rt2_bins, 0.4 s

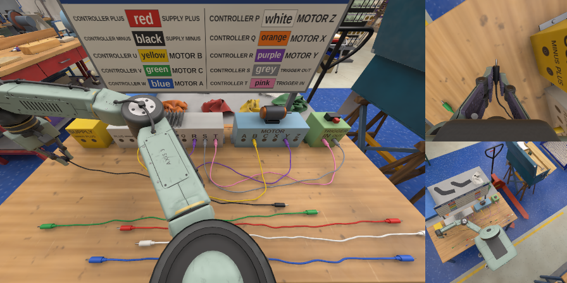R 546 535 69, 1 3 -100, 91 -42 0, 12. Base. Head 0 46. Camera 236 0 477, 69 0 -72, 0 -100 0

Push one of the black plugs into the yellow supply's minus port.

0 133 128 143 128 128 71 255 128 128 128 128 128
